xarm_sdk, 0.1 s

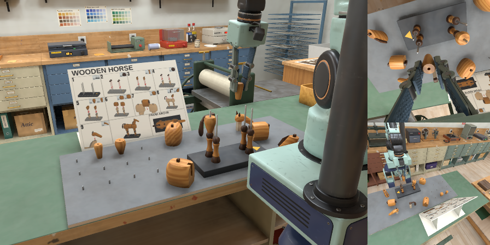R 410 -18 251, 15 1 -99, -2 100 1, 25. Base. Camera -340 495 479, 85 -37 -37, -41 -91 -2
arm.set_servo_cartesian([410.0, -17.9, 251.4, 179.6, 8.4, -178.8])
arm.set_gripper_position(157)
base.move(0.0, 0.0, 0.0)

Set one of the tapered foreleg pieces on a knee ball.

arm.set_servo_cartesian([402.8, -38.8, 244.5, 180.1, 8.1, -179.8])
arm.set_gripper_position(99)
base.move(0.1, 0.0, 0.0)
